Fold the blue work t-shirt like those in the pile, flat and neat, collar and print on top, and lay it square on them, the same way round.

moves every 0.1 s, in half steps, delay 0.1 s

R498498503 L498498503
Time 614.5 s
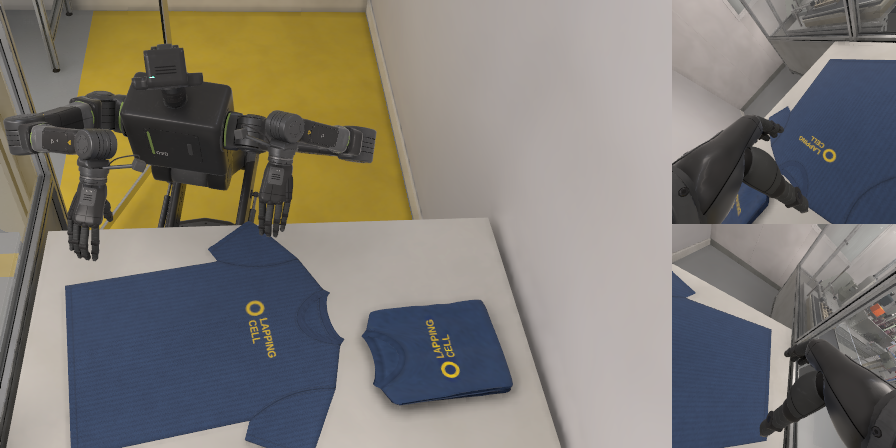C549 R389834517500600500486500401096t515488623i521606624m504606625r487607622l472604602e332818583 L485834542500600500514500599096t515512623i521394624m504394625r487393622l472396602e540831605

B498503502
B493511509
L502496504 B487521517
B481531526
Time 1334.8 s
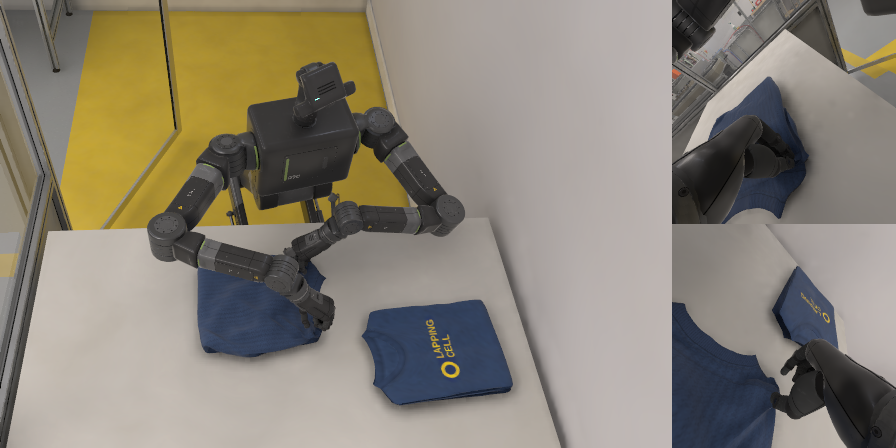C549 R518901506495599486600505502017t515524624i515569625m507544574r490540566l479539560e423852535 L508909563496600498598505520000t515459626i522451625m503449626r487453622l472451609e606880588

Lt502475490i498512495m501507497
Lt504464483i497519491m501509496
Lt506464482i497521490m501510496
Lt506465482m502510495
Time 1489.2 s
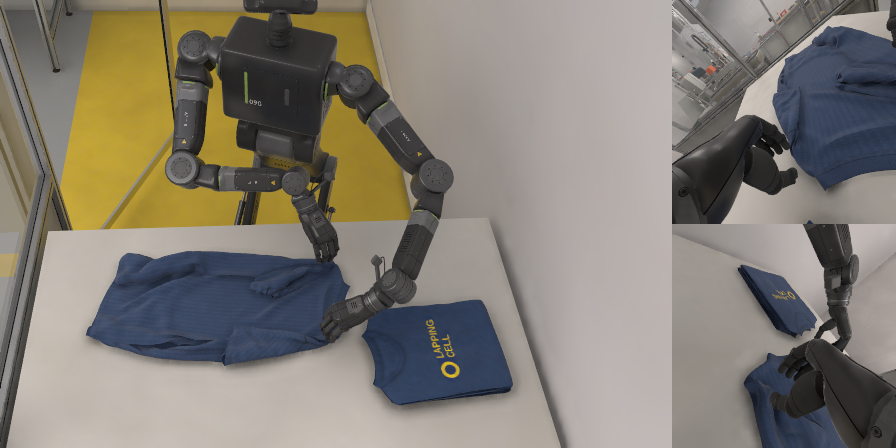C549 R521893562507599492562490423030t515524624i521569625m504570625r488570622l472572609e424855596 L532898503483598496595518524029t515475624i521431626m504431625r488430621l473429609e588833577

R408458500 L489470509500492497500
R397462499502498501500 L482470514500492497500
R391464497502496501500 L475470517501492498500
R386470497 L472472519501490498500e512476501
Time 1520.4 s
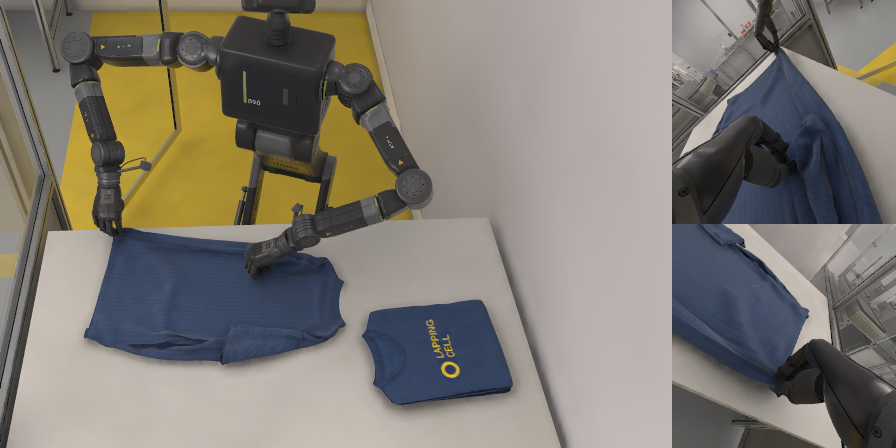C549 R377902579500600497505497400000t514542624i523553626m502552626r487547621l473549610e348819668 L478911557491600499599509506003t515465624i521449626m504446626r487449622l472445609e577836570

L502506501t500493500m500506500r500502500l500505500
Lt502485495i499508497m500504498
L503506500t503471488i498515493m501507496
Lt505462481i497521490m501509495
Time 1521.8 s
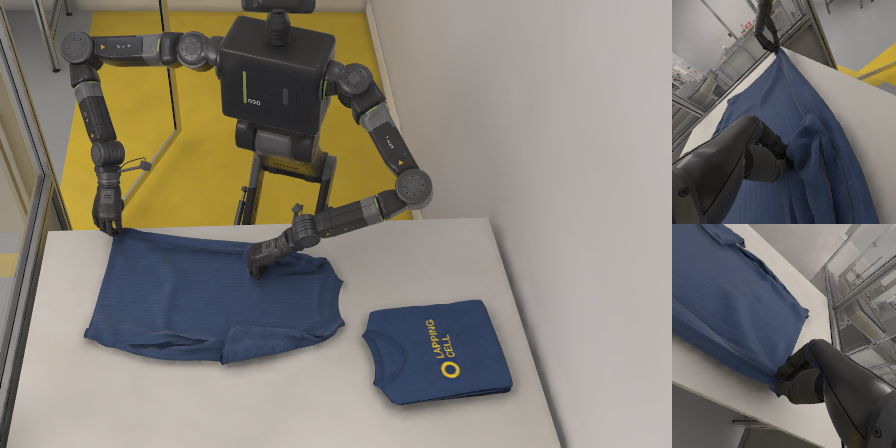C549 R377902579500600497505497400000t514542624i523553626m502552626r487547621l473549610e348819668 L478911557491600499599509506000t514461625i521450625m506455624r487453621l472451609e577836570

L502504501
hold
hold
L502506501
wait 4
L503498500
L504490498500498500500
L506480495500496500500
L510470493500494500500
L511464491500494500500
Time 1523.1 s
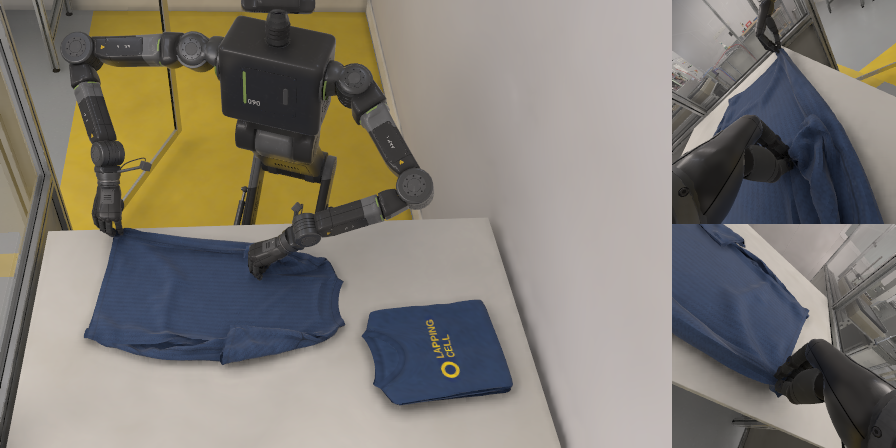C549 R377902578500600497505497400000t514542624i523553626m502552626r487547621l473549610e348819669 L479909556491600499599509507000t514461625i521450625m506455624r487453621l472451609e578835570

L510462493502494501500
L510464493502494501500
L509464491500494500500
L507470493500494500500
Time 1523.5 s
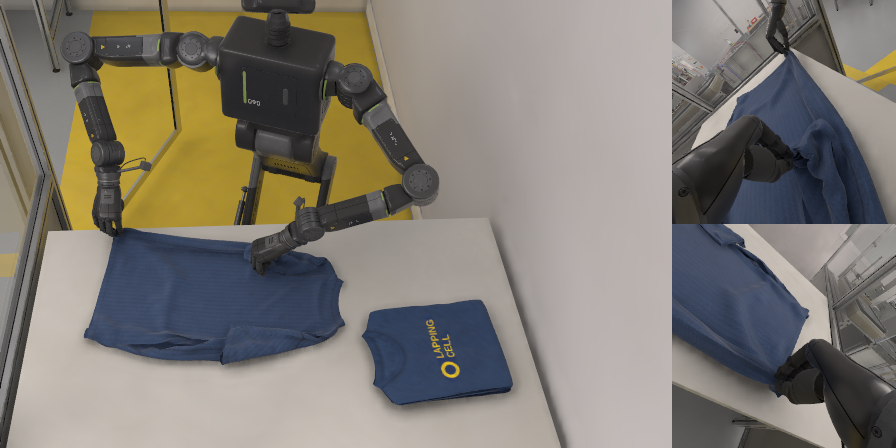C549 R377902579500600497505497400000t514542624i523553626m502552626r487547621l473549610e348819669 L481902555491600500599509511000t514461625i521450625m506455624r487453621l472451609e581832571

L506478495
hold
hold
hold
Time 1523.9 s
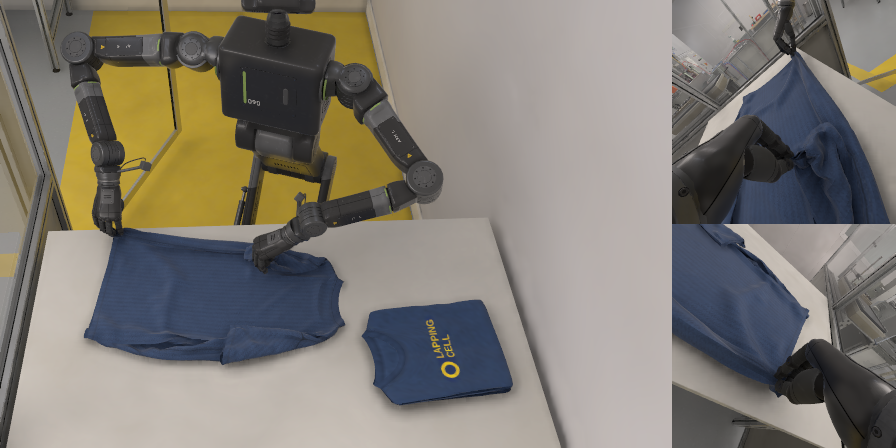C549 R377902578500600497505497400000t514542624i523553626m502552626r487547621l473549610e348819669 L482898553491600499599509514000t514461625i521450625m506455624r487453621l472451609e583830571

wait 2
R501496498 L504494501500498500500
R502496497 L507488500
R502494494 L510480500501498498500
R503492492499498502500 L513474499500498497500
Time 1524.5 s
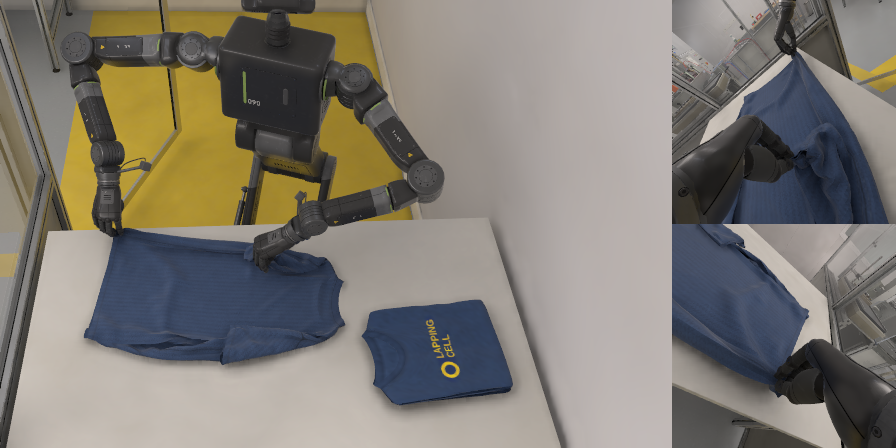C549 R377902578500600497505497400000t514542624i523553626m502552626r487547621l473549610e348819668 L482896554491600499599509515000t514461625i521450625m506455624r487453621l472451609e584830572

R501490491 L518468498500496497500
R503490490500498500500 L521462498500494497500
R502490487 L522458501502494497500
R502488487500498500500 L522458501502494497500
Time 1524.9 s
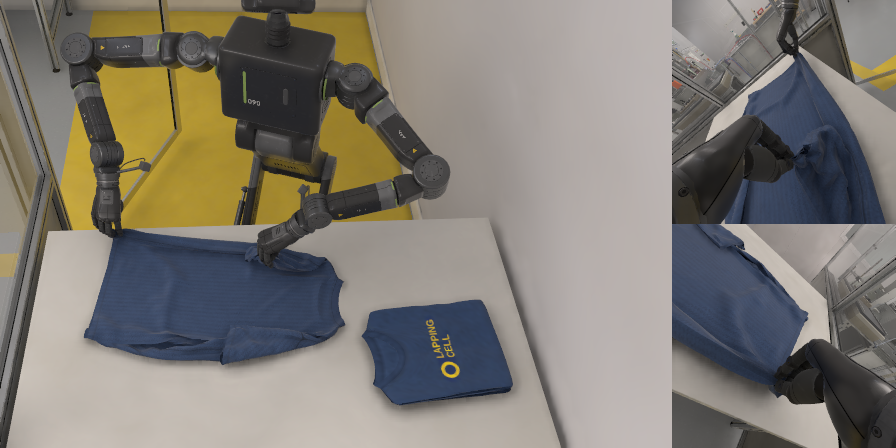C549 R377900576500600497507497400000t514542624i523553626m502552626r487547621l473549610e348819668 L486890553494600499598507518000t514460625i521450625m506455624r487453621l472451609e586826573

R501488488 L520458500
R501490488500498500500 L521460498500496497500
R501490488500498500500 L521458498501494496500
R499488487 L523458499501494496500e514474508
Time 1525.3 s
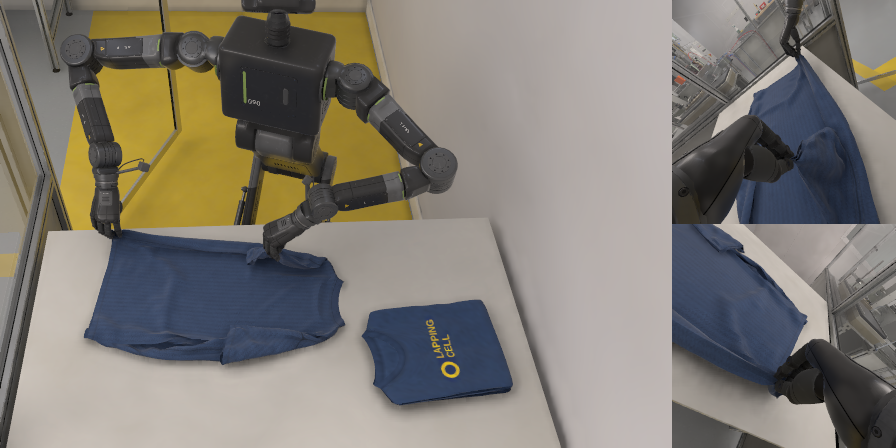C549 R377899574500600497508497400000t514542624i523553626m502552626r487547621l473549610e348819666 L490882553496600499598504521000t514460625i521450625m506455624r487453621l472451609e590822575

R502488487500498500500 L522458501501496496500e514474508
R502490487 L522460501500496497500e513474509
R502490487498498499500 L520458500501494498500
R501488488 L521458498501494498500
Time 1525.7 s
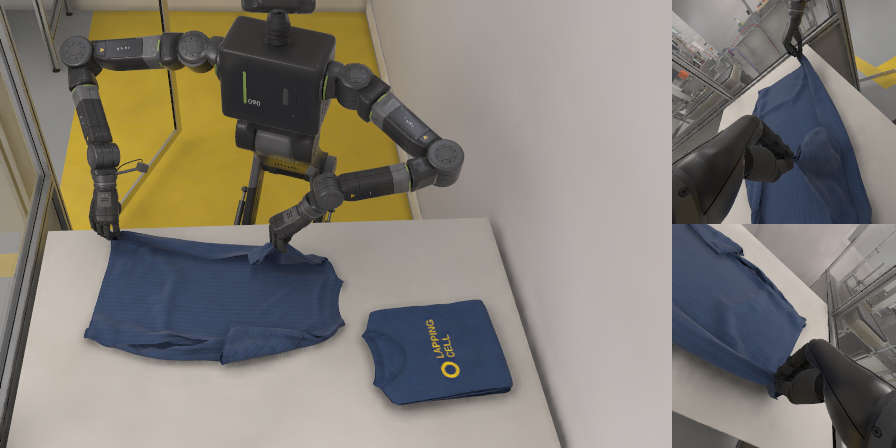C549 R377897571500600497509497400000t514542624i523553626m502552626r487547621l473549610e348820664 L494874553498600499597502524000t514460625i521450625m506455624r487453621l472451609e593817577

R501490491500498500500 L518464498501496496500
R501492491 L516470499501496496500
R500494493 L512478501
L508484499
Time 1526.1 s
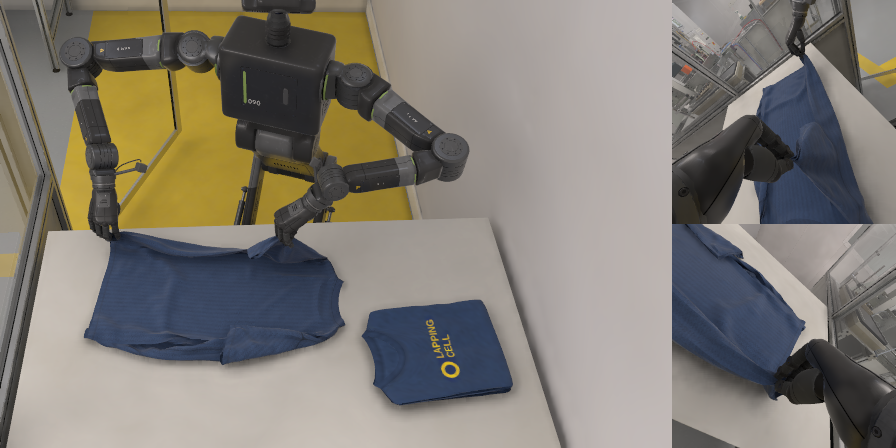C549 R377895569500600496510496401000t514542624i523553626m502552626r487547621l473549610e348820663 L497867553500600500596500528000t514460625i521450625m506455624r487453621l472451609e596814579

R501496498 L506492499
L503496500
L502498501
hold
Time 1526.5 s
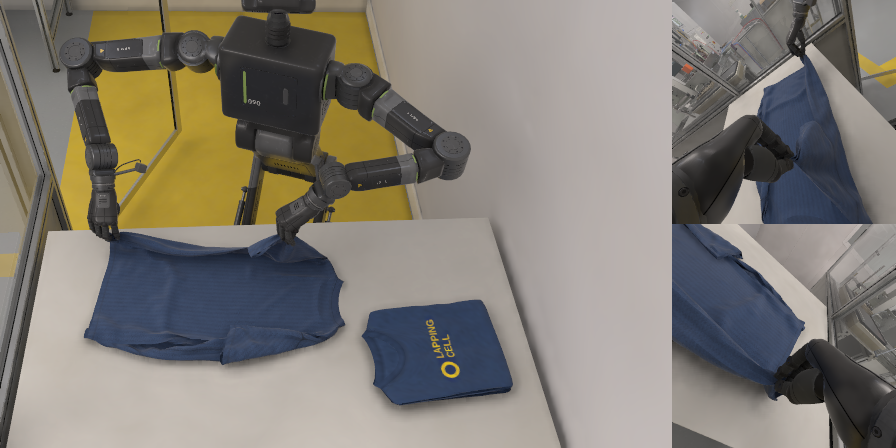C549 R377895569500600496510496401000t514542624i523553626m502552626r487547621l473549610e348820663 L498866553500600500596500528000t514460625i521450625m506455624r487453621l472451609e597813579

hold
hold
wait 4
R500498497 L502502494500496500500
R499498494 L502504487500494500500
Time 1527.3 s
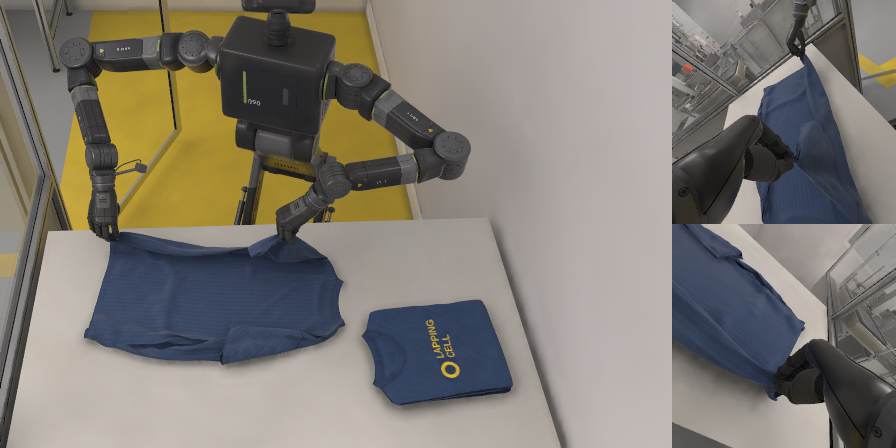C549 R377895569500600496510496401000t514542624i523553626m502552626r487547621l473549610e348820663 L498866553500600500596500528000t514460625i521450625m506455624r487453621l472451609e597813579

R500498490 L502508480500492500500
R501500486 L504512474500490500500
R500500483500502500500 L505520466500486500500
R500502480 L505524459500484500500
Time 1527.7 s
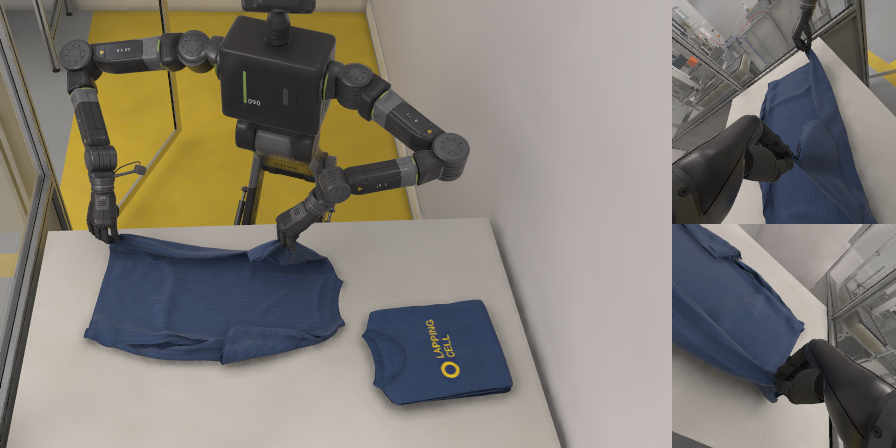C549 R377895566500600496510496401000t514542624i523553626m502552626r487547621l473549610e348821661 L499868548500600500594500534000t514460625i521450625m506455624r487453621l472451609e596813579

R500502480500502500500 L506528455499482502500
R500504480500502500500 L507530453499480502500
R498506479499504502500 L506532455500480500500
R501506478e503506475 L504532456500480500500
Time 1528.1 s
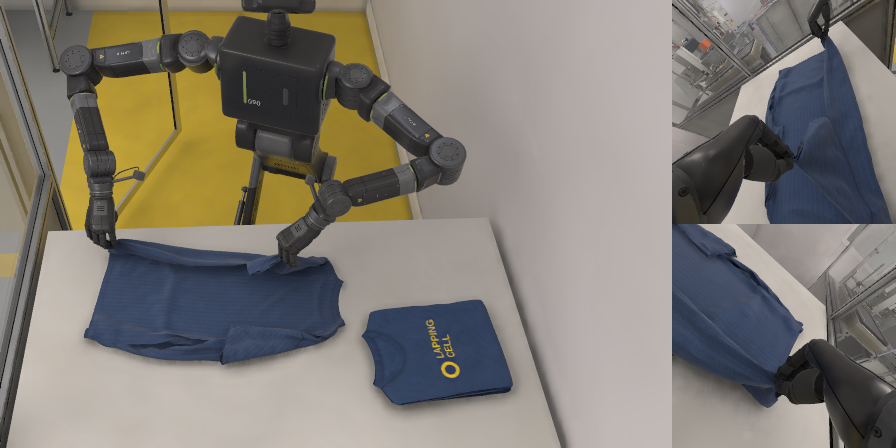C549 R377896562500600496508496400000t514542624i523553626m502552626r487547621l473549610e348823658 L500874539500600500589500546000t514460625i521450625m506455624r487453621l472451609e594816577

R500508480500502500500 L502536460499480502500
R500506480500502500500 L501538461497480500500
R498508482500504500500 L499538464498482499500
R500506480 L500540466498484499500
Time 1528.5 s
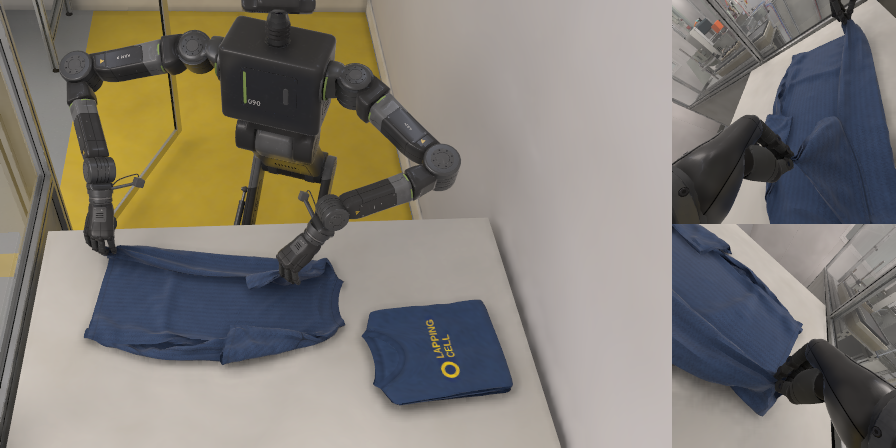C549 R376898558500600496507496400000t514542624i523553626m502552626r487547621l473549610e349825654 L500882531500600500582500557000t514460625i521450625m506455624r487453621l472451609e591819575

R500510483 L499542467500486500500e482514487
R500510483499502502500 L501544468500486500500
R502514484 L501546468499486502500
R501514486500504500500 L501548471499486502500
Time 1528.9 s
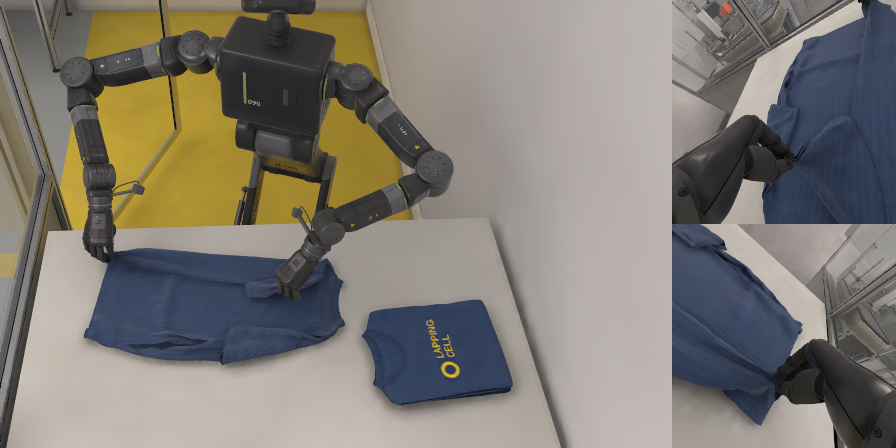C549 R376900554500600496505496400000t514542624i523552626m502552626r487547621l473549610e350827651 L499890524500600500576500565000t514460625i521450625m506455624r487453621l472451609e587823573

R501514486 L499548474500486500500
R501514488 L499544477498486499500
R500514490 L498536482498490499500
R500512493500502500500 L499532487498492499500
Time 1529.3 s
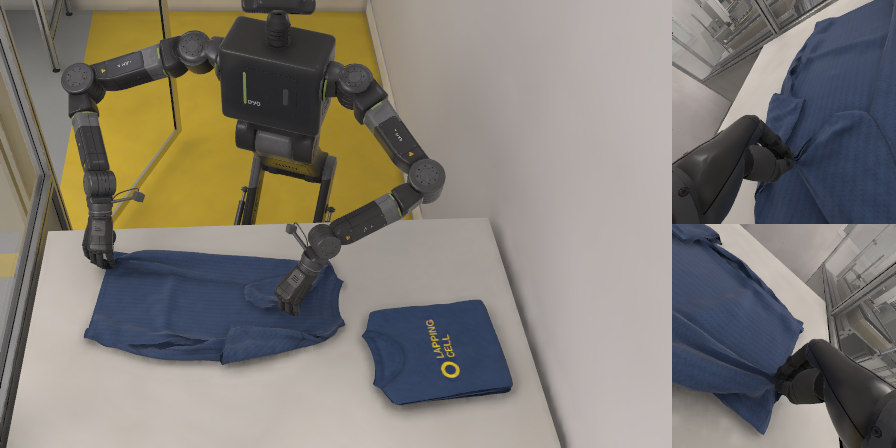C549 R376904551500600496503496400000t514542624i523552626m502552626r487547621l473549610e351830647 L499900519500600500570500572000t514460625i521450625m506455624r487453621l472451609e583828571

R501506496 L499522492499494502500
R501504498 L501516496499494502500
L501506498
hold
